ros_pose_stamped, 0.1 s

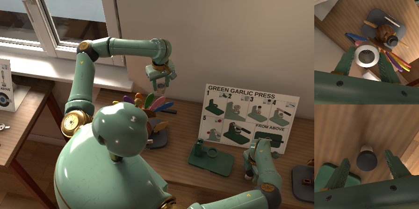R 548 -229 55, 0 -1 -100, -36 -93 1, 70. L 442 237 355, 0 0 -100, -94 35 0, 46. Base. Camera -146 -422 1350, 40 47 -79, 73 -68 -3
right_pose: {position: {x: 0.5484, y: -0.2290, z: 0.0547}, orientation: {x: 0.983, y: -0.183, z: 0.003, w: 0.003}}
right_gripper: {position: 0.0700}
left_pose: {position: {x: 0.4417, y: 0.2369, z: 0.3549}, orientation: {x: 0.568, y: -0.823, z: 0.000, w: 0.002}}
left_gripper: {position: 0.0465}
base: {forward: 0.0000, left: 0.0000, turn_left: 0.000}

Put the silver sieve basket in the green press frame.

right_pose: {position: {x: 0.5484, y: -0.2291, z: 0.0545}, orientation: {x: 0.983, y: -0.183, z: 0.003, w: 0.003}}
left_pose: {position: {x: 0.4587, y: 0.1813, z: 0.3543}, orientation: {x: 0.568, y: -0.823, z: 0.004, w: 0.001}}
left_gripper: {position: 0.0368}
base: {forward: 0.0001, left: 0.0002, turn_left: 0.000}
